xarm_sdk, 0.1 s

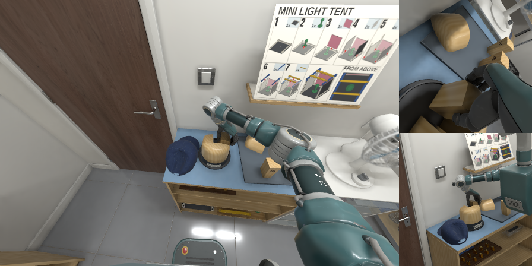R 587 -116 140, -16 13 -98, -1 -99 -13, 52, tips 14 14 124, 21 82 125, 4 81 125, -12 78 121, -28 77 109. Base. Camera 134 1 708, 66 3 -75, 4 -100 0
arm.set_servo_cartesian([586.7, -116.4, 140.3, -172.3, 9.5, 0.9])
arm.set_gripper_position(464)
arm.move_thumb(14.2, 14.2, 124.4)
arm.move_index(21.4, 81.7, 125.3)
arm.move_middle(3.9, 81.4, 125.5)
arm.move_ring(-12.5, 78.2, 121.4)
arm.move_little(-27.6, 77.0, 109.0)
base.move(0.0, 0.0, 0.0)

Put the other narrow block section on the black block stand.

arm.set_servo_cartesian([582.2, -117.8, 129.7, -172.8, 9.4, -0.4])
arm.set_gripper_position(331)
arm.move_thumb(17.0, 56.2, 111.3)
arm.move_index(20.4, 56.9, 120.7)
arm.move_middle(3.9, 67.2, 122.4)
arm.move_ring(-12.2, 72.3, 120.5)
arm.move_little(-27.5, 77.3, 109.0)
base.move(0.0, -0.2, 0.0)
